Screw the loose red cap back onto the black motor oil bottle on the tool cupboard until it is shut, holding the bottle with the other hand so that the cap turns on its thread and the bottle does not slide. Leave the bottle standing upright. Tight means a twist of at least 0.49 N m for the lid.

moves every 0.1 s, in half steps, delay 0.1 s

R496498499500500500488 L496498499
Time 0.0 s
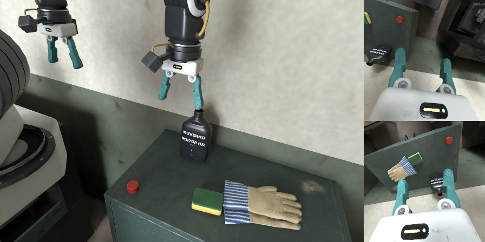C532 R503553354500600500408500540072e457455309 L428546386500600500409500540072e373455345

R505502515504496500500
R514510540510490497500
R527520573516484498500
R537526596523480496500
R542532611527476496500
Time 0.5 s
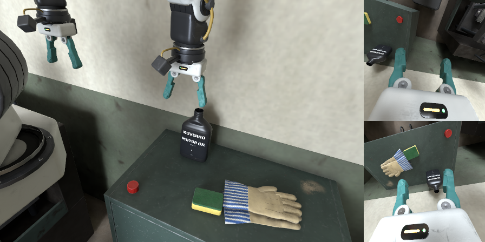C532 R507555363500600506406498534070e463457312 L427545386500600500409500540072e372455345

R544536617530474495500
R540538615528474494500
R539540614528474494500
R535546613530474495500
R531552611530474495500
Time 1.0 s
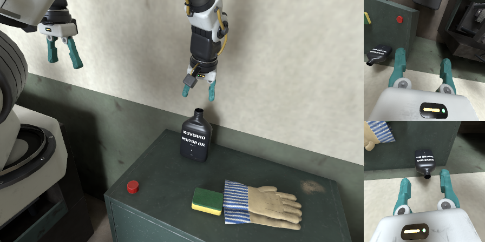C532 R517565391499596528401496512060e482468321 L428546386500600500409500540072e372455345

R525558605530474495500
R519562594528476494500
R512560574524480494500
R503550551519486495500
R499532530514492497500
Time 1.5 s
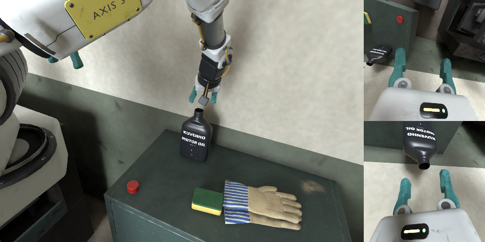C532 R523580413495589546400498492060e496488330 L428546386500600500409500540072e372454345

R497514512508496497500
hold
hold
hold
hold
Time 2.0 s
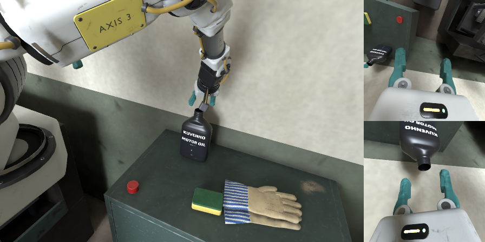C532 R523583416495587550401500489060e499493331 L428546386500600500409500540072e372454345

hold
R494496498
R494494498
hold
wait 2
R495520507
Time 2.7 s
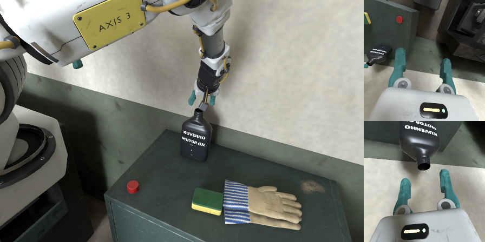C532 R523582416495587550401500489060e499493331 L428546386500600500409500540072e372454345

R494540515
R494556521
R494554521500500500500
R493546517
R493532512
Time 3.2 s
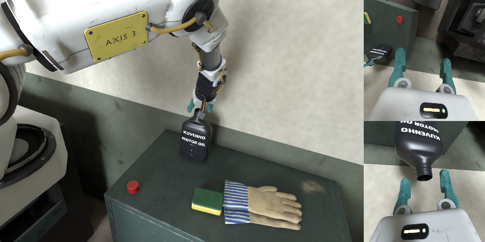C532 R522594421494587550401500489060e500502336 L428546386500600500409500540072e372455345

R495516507
hold
hold
R497498497500500500460
R497498497500500500460
R498498499500500500460
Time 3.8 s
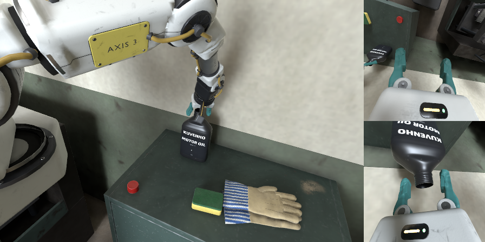C532 R522596421494587550401500489060e500505337 L428546386500600500409500540072e372454345

R498496499500500500460
R496498499500500500464
hold
hold
hold
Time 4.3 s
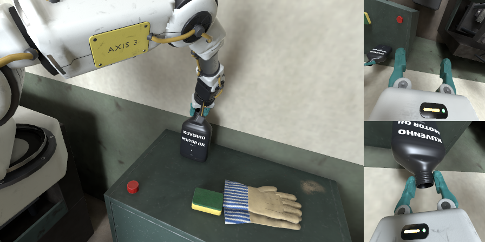C532 R522596421494587550401500489033e500505338 L428546386500600500409500540072e372454345

hold
R496484499500498500500
R493474497500496500500
R481468493501488498500
R466472482501480498500
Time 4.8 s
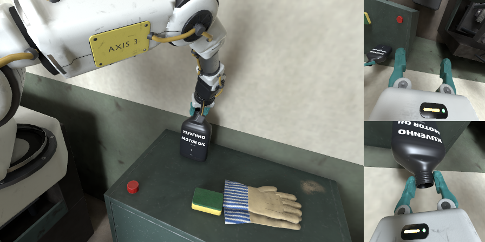C532 R522595421493587549401499488033e500504337 L428546386500600500409500540072e372455345

R451476472502474501500 L495498496
R441484464500470500500
R433490463500466500500
R431494462500464500500
R437494464499466502500
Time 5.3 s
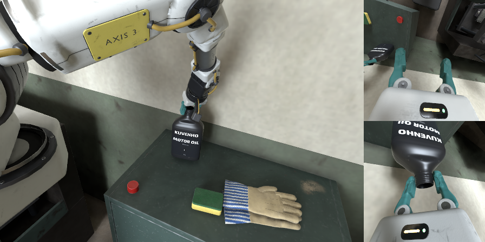C532 R511592415484587547406501467033e501498331 L428545386500600500409500540072e372454345

R443494469499470502500
R456500476500474500500
R467510480500480500500
R479516487500488500500
R490516494499494502500
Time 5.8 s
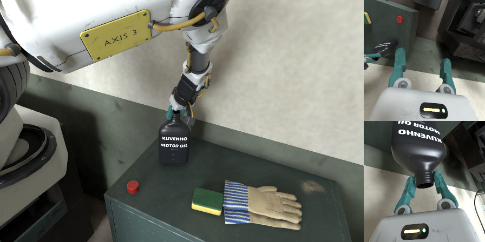C532 R499594409473587542416500445033e503498328 L428546386500600500409500540072e372454345

R496508499
R497500497
hold
hold
hold
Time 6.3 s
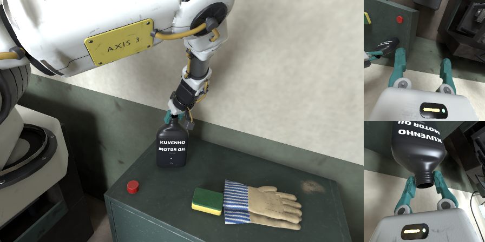C532 R498596408472587541417499444033e503500328 L428546386500600500409500540072e372454345

hold
R497498501501500498527
hold
R496496499
hold
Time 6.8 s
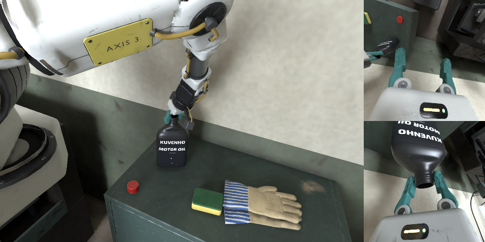C532 R498596409472587541417500444039e503500328 L428546386500600500409500540072e372454345

hold
hold
R499496497
R504476489
R511452478
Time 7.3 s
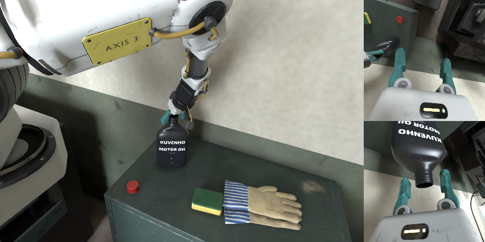C532 R498596408472587541417500444060e503499328 L428546386500600500409500540072e372455345

R517428468
R517424462
R493452458497496497500
R464490456495490491500
R435518446491484486500
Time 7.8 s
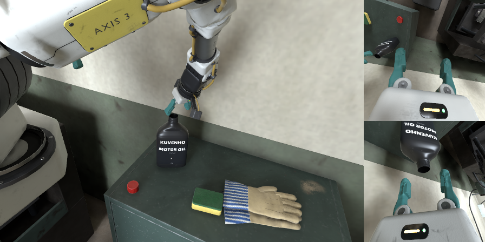C532 R501583401473587541418501443060e501489320 L428546385500600500409500540072e372455345

R420528436488482482500
R412536429486480481500
R411542426484478481500
R415550427484478481500
R418558431484478481500
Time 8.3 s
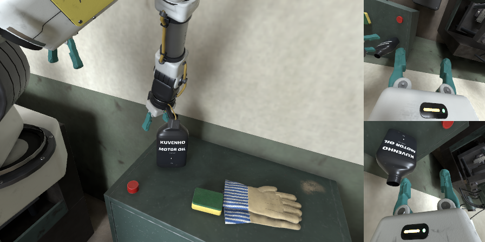C532 R484590387480594529427506432060e493479324 L428546386500600500409500540072e372455345

R425572440484478481500
R436584449483476483500
R455598463481476482500
R473606476481478482500
R489606489483480483500
